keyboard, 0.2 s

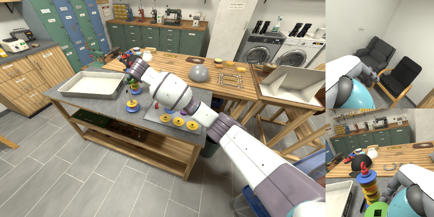R -206 412 679, -61 74 28, 41 -1 91, 33, tips 21 20 153, 22 93 155, 9 55 79. L -508 68 320, -52 52 68, 80 0 61, 119, tips 21 14 152, 30 -130 154, 6 -130 154. Base. Head -2 45. Camera 687, 0 70 71, 100 0 0

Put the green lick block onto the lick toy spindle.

R> a14 f1 w7 x15
